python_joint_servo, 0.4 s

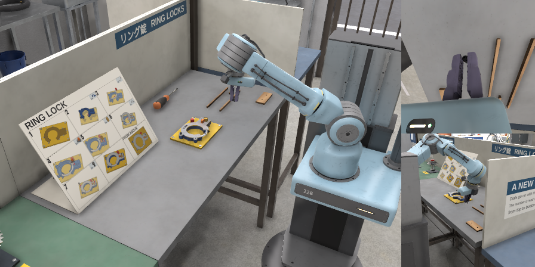R joints 69 58 -73 105 30 102 -26, -75 -445 920, 29 8 -95, 19 -98 -3, 8. Torso joints 496. Camera 1214 113 1679, -73 -40 -55, -48 88 0
arm.servo_j([1.198, 1.020, -1.269, 1.839, 0.525, 1.785, -0.454])
arm.gripper.move(0.008)
torso.move(0.496)

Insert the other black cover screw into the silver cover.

arm.servo_j([1.449, 0.979, -0.822, 1.527, 0.184, 2.207, -0.555])
arm.gripper.move(0.000)
